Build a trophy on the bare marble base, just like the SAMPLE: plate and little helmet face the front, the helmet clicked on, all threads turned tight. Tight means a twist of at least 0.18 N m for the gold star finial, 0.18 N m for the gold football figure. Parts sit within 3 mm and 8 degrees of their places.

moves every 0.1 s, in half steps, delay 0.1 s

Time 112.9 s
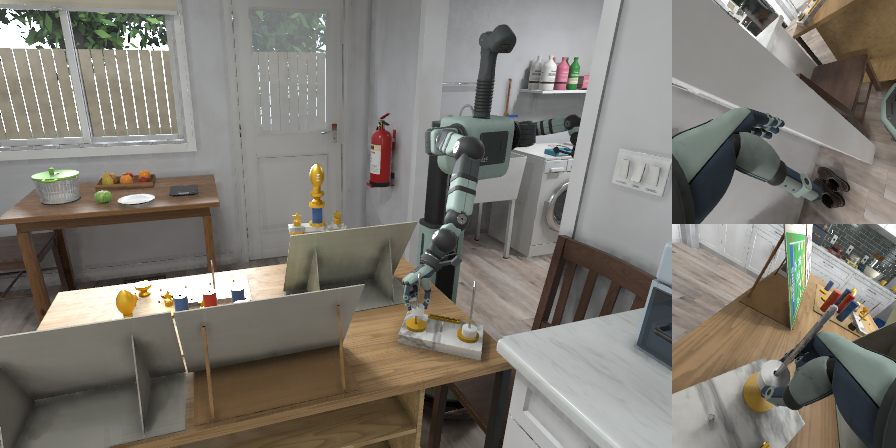C520 R557658514507592462401502486019t512517604i512559605m505538552r492536547e599560579 L747614688501600500523500597081t513510603i518411604m503410605r489410602e721570767

R499536502t501509499i501491498
R499516502t501503500i501497500
Rt500499500i500501500
hold
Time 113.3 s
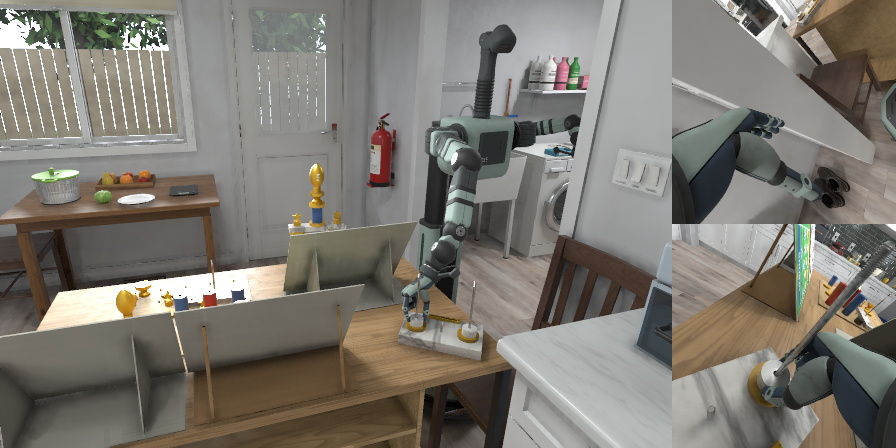C520 R557665514507592462401502486020t512516605i512560605m505538552r492536547e598568579 L747614688501600500523500597081t513510603i518411604m503410605r489410602e721570767

Rt500499500i500501500
Rt500499500
Rt500497500i500503500
Rt500494500i500508500m500499503r500499502
Rt501492500i500509500m500499506r500499504
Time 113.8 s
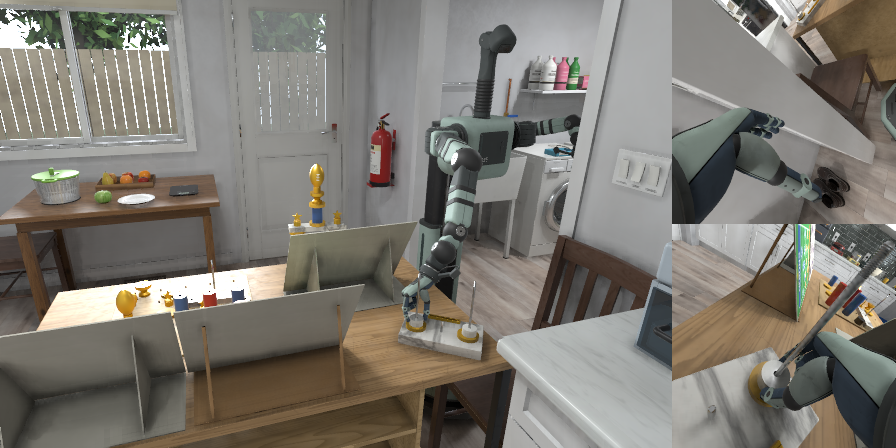C520 R557665514507592462401502486024t511514605i512563605m505538552r492536547e598568579 L747614688501600500523500597081t513510603i518411604m503410605r489410602e721570767

Rt501495500m500498506r500499504
R499500504m500499506r500499505
Rm500500504r500499504
Rm500501503r500499504
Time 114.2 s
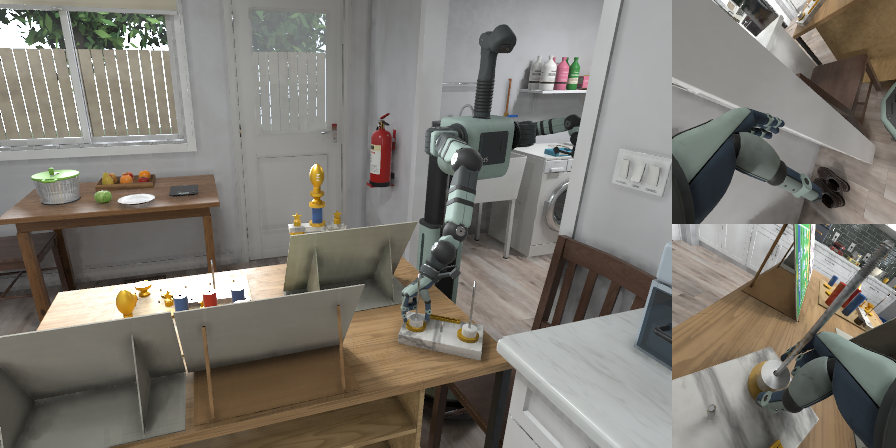C520 R557665514507592462401502486033t512508605i512571605m505536560r492534553e598568579 L747614688501600500523500597081t513510603i518411604m503410605r489410602e721570767

Rm500501502
hold
R498484508
R496460520
R495436530500498500500
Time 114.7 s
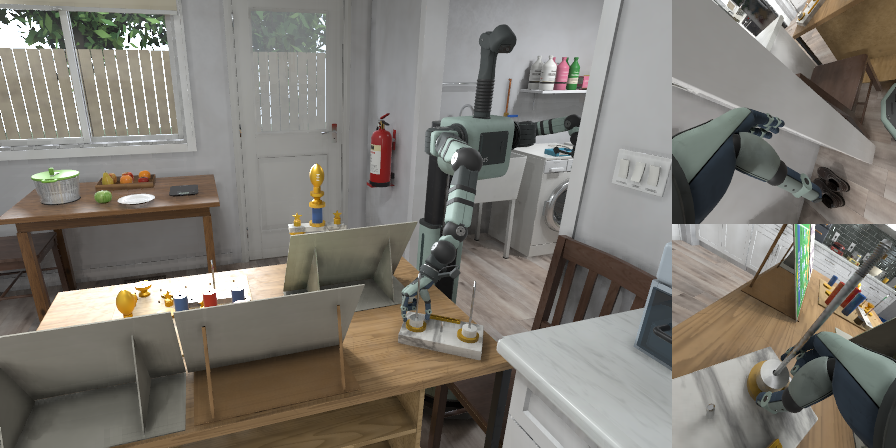C520 R557664515507592462401502486033t512507605i512571605m505537562r492534556e598567578 L747614688501600500523500597081t513510603i518411604m503410605r489410602e721570767

R493422536e508412509
R495410530500496500500e510406516
R497400516500494500500
R499396502500492500500
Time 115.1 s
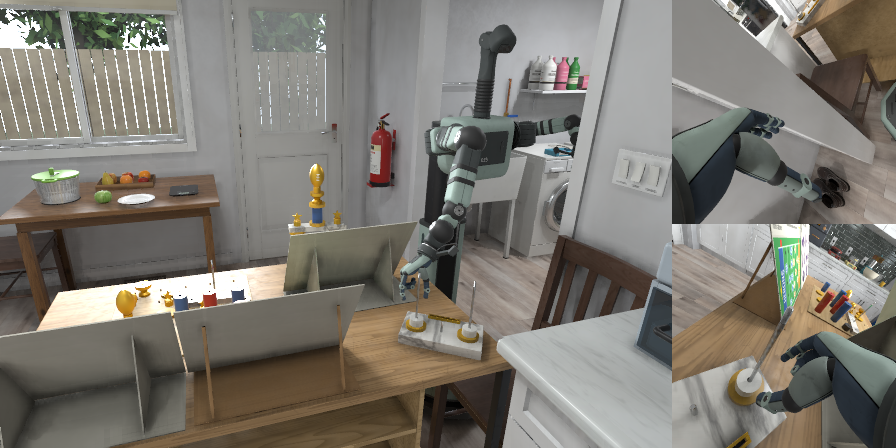C520 R556649521508592462401502484033t512507605i512571605m505537562r492534556e599550580 L747614688501600500523500597081t513510603i518411604m503410605r489410602e721570767

R495396496502488501500
R490398491502484501500
R483398486500480500500
R479400481500474500500
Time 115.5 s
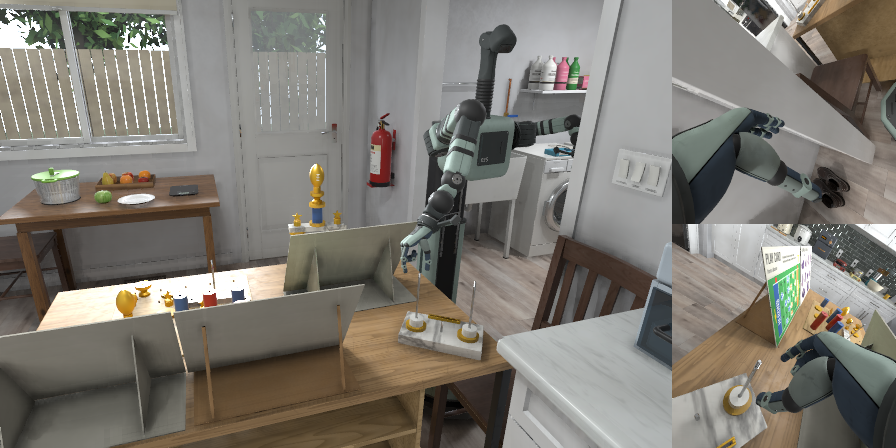C520 R555627520510592463403501476033t512507605i512571605m505537562r492534556e598531586 L747614688501600500523500597081t513510603i518411604m503410605r489410602e721570767

R472406474500468500500
R470412469500464500500
R469418467500464500500
R464432461502464501500
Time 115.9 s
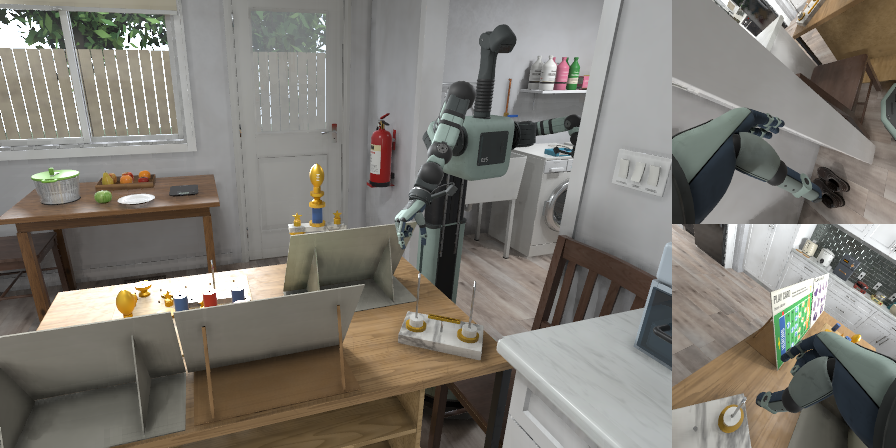C520 R551607515518592466411501455033t512507605i512571605m505537562r492534556e590520593 L747614688501600500523500597081t513510603i518411604m503410605r489410602e721570767

R456450453502464501500
R461472458500472500500
R477488480
hold
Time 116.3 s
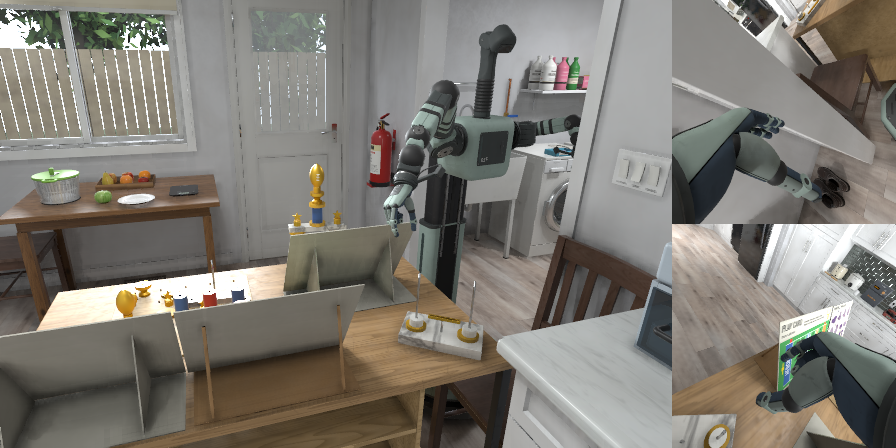C520 R543596507525593472424501435033t512507605i512571605m505537562r492534556e579521594 L747614688501600500523500597081t513510603i518411604m503410605r489410602e721570766

hold
hold
R501498503
hold
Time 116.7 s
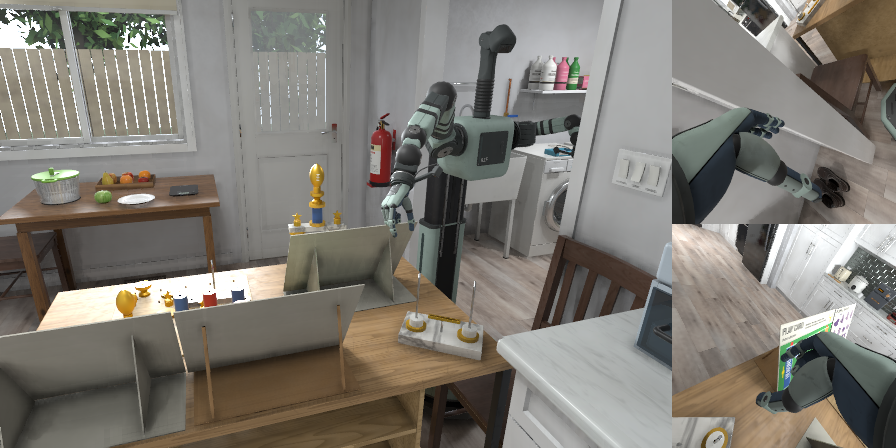C520 R542595506525593472425501434033t512507605i512571605m505537562r492534556e578521594 L747614688501600500523500597081t513510603i518411604m503410605r489410602e721570766

B494499501
B484498503
B471496504
R492494512498498499500 B460494506
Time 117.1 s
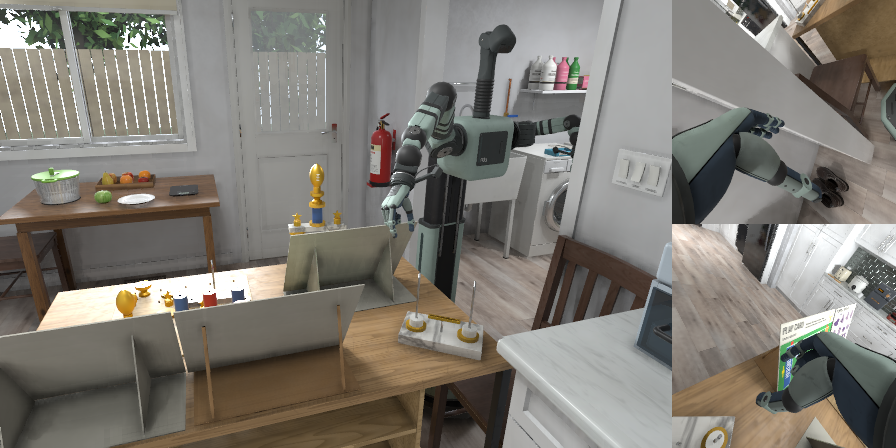C520 R542596507525593473425501434033t512507605i512571605m505537562r492534556e577521596 L746614690500600501522499597081t513510603i518411604m503410605r489410602e719570769

R492494512 B450493507
R494498506500500500500 B443492509
B437491510
B434490510
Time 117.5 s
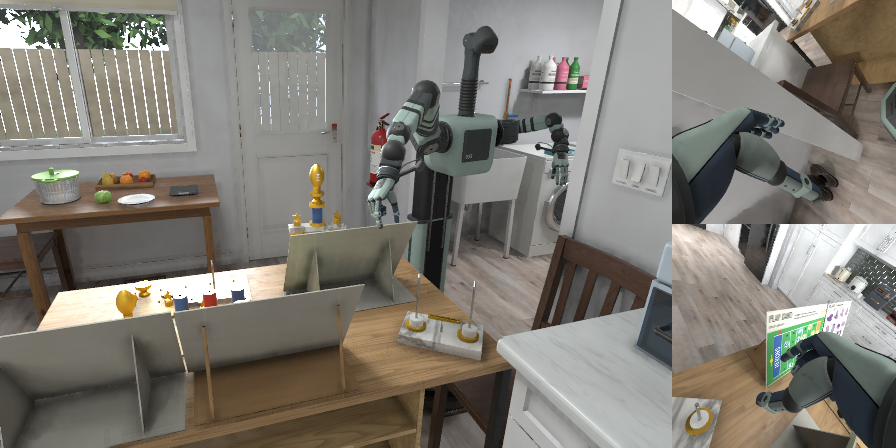C520 R533595523526593473427500432033t512507605i512571605m505537562r492534556e567521612 L733614710501600500520500598081t513510603i518411604m503410605r489410602e706570787

B433490510
B434491510
B438491510
B443492509
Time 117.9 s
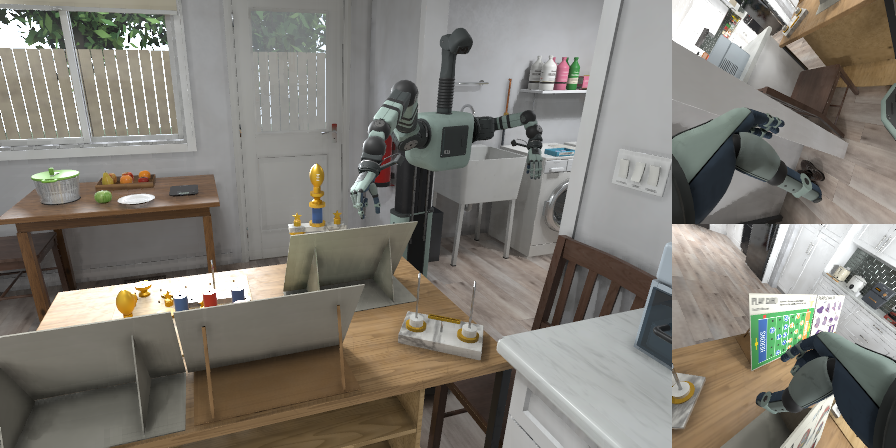C520 R522595542526593474429500430033t512507605i512571605m505537562r492534556e553521632 L717614736501600500517500598081t513510603i518411604m503410605r489410602e687570812

B451493507
B460495506
B472496504
B483498503
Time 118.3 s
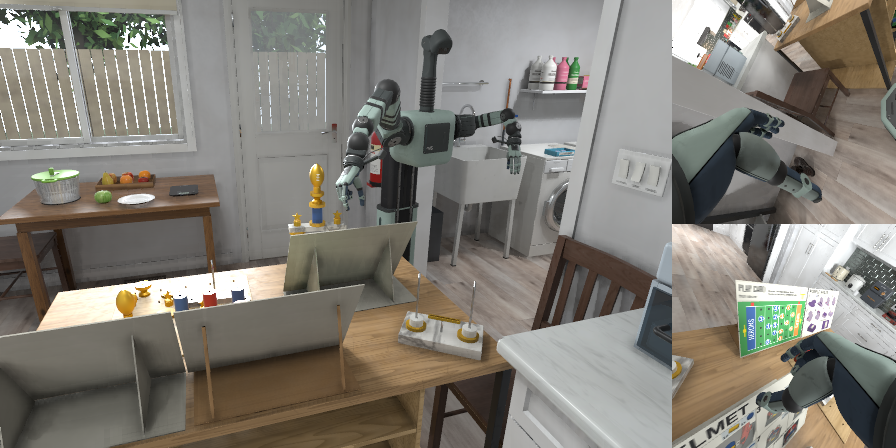C520 R513595558527593474431500428033t512507605i512571605m505537562r492534556e542522648 L703614756501600500515500599081t513510603i518411604m503410605r489410602e672570831

R506502495 B494498501
B498493501
B497483501
B494472502
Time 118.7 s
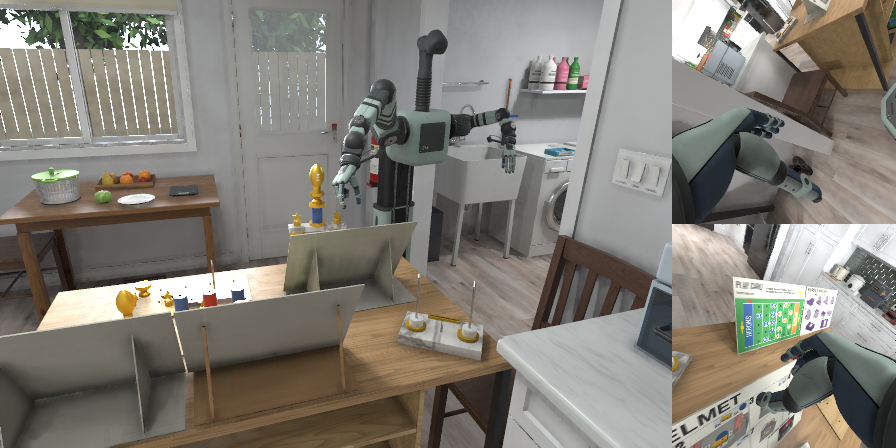C520 R511595561527593474431500428033t512507605i512571605m505537562r492534556e539522651 L700614759501600500515500599081t513510603i518411604m503410605r489410602e668570834

B492463502
B490455502
B488448503
B487442503
